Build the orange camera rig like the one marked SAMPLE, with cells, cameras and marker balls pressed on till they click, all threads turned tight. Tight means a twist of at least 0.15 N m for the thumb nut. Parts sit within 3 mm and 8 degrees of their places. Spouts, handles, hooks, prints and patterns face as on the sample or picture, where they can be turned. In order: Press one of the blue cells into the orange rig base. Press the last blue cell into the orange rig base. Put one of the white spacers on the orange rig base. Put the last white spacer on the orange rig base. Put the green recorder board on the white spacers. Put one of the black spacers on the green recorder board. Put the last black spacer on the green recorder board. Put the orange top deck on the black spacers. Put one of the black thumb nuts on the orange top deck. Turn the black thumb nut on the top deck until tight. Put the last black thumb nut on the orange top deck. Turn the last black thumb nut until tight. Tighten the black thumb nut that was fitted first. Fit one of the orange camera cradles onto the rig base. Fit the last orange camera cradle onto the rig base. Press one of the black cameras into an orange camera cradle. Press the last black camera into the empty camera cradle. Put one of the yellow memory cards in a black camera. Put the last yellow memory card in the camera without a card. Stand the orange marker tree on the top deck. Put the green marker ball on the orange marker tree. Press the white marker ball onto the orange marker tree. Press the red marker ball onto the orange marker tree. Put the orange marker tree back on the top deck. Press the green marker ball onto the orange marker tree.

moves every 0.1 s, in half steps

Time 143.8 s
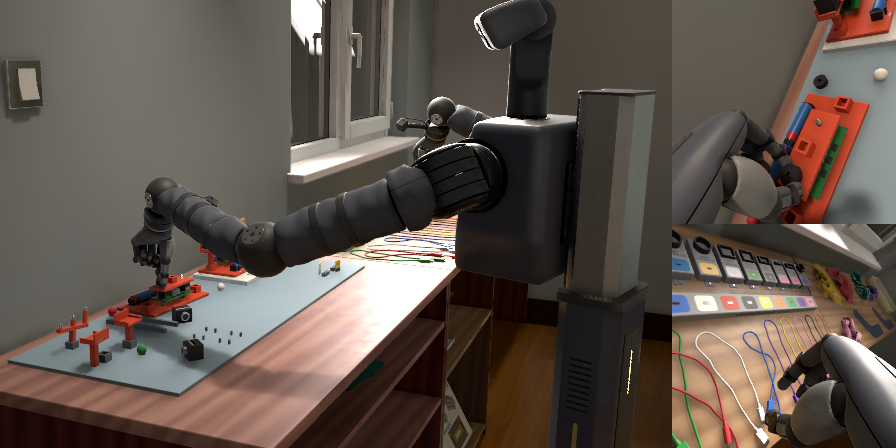C512 R560586794508600504473499596013t515527624i515566626m507544574r490540566l478539560e635564742 L410620665500600499545499411008t516469624i516438626m506456571r490460563l479460556e472584586

L498500502502544500500m500500497l500500498
Lm500500497r500499497l500500498
hold
Li502518493m500500497r500499497l500499498
L500500500t501488497i501511497m500500499r500500499l500500499
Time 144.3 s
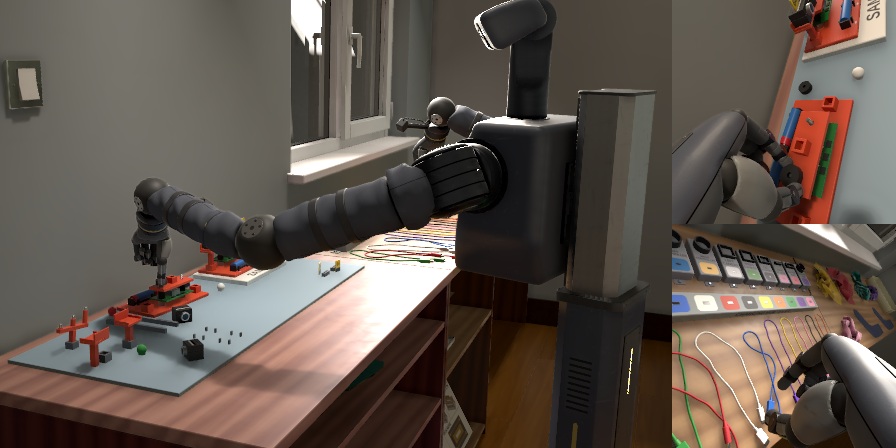C512 R560586794508600504473499596013t515527624i515566626m507544574r490540566l478539560e635564742 L410620665500600500527500404008t516470624i517438626m506456567r490459559l479460554e472581589

L502498500t500498500i500502500m500500501r500501501l500500501
Lt500501500i500499500
L502494498t500503500i500498500
L502490498500488500500t500503499i500497499
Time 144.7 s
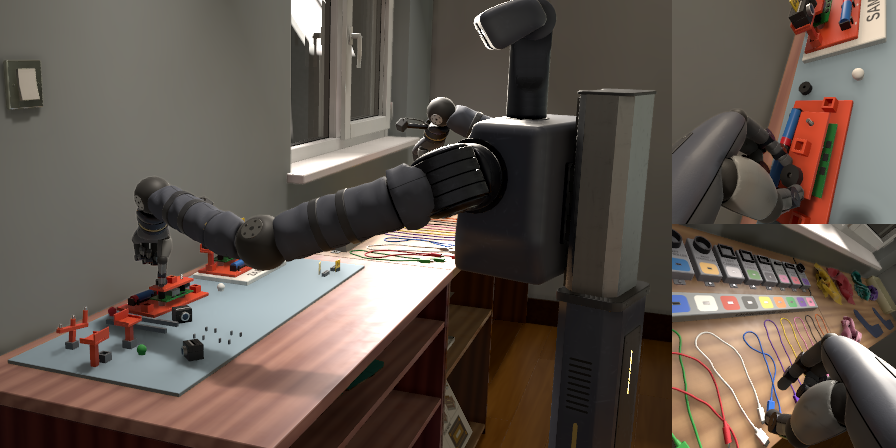C512 R560586794508600504473499596013t515527624i515566626m507544574r490540566l478539560e635564742 L410620665500600500527500404011t515472625i517436626m506456568r490460559l478460554e472581589

L502486498500452500500t500506499i500493499m500500501r500500501l501501501e512532485
L502486496500418500500t500504500i499494499m500501504r500500503l500500502e516544486
L502490498500402500500t500502500m500501505r500500504l500500503
L502496500500398500500i499499500r500500504l500500503
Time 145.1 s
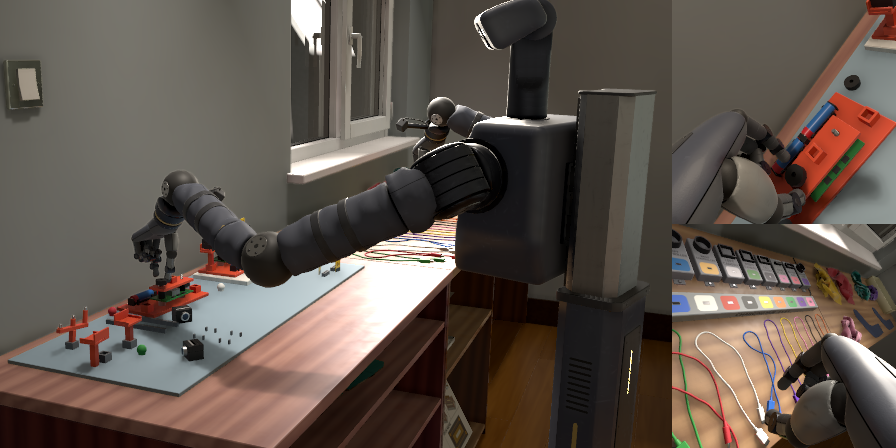C512 R560586794508600504473499596013t515527624i515566626m507544574r490540566l478539560e635564742 L410617664500600500570500429019t515477624i516430625m506457571r490460562l478460556e474588586

L501500504500394500500i499500500m500500503
L501500504500388500500i499501500r500500502l501500502
L499502504498384500500r500500502
L498504502498386500500
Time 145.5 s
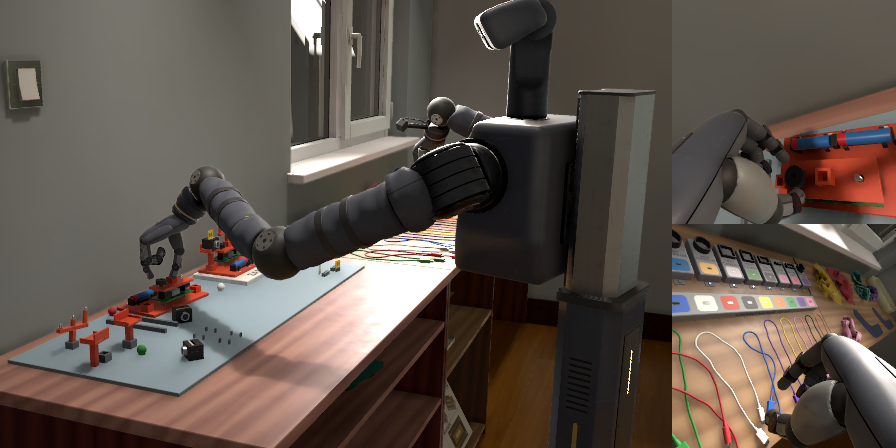C512 R560586794508600504473499596013t515527624i515566626m507544574r490540566l478539560e635564743 L410617665501600501599499512018t515476624i515430625m506457574r490460566l479460559e478588599

L500510502498418500500l500501501
L502516500498464500500
L500516498498492500500
hold
